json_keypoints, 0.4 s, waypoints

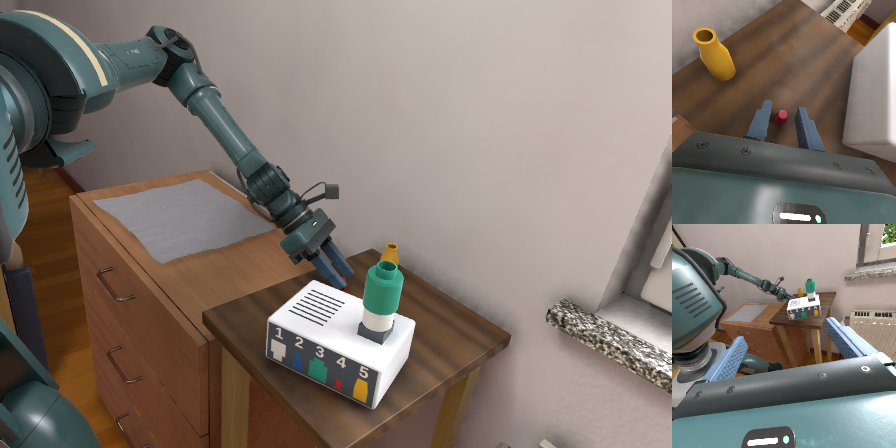R 314 -248 1056, 12 98 -17, 99 -13 -5, 110. L 431 423 812, 73 -13 -68, -18 -98 0, 34. Base. Camera 497 -346 1312, -10 88 -46, 98 17 11
{"right": {"points": [299.4, -365.2, 1076.7, 249.2, -239.5, 1058.8, 378.0, -256.2, 1052.8]}, "left": {"points": [343.7, 438.8, 893.3, 426.1, 396.8, 812.2, 435.7, 449.6, 812.4]}, "base": [0.0, 0.0, 0.000]}

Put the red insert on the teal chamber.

{"left": {"points": [341.4, 440.4, 893.3, 423.8, 398.4, 812.2, 433.4, 451.3, 812.4]}, "base": [0.1, -0.2, 0.000]}
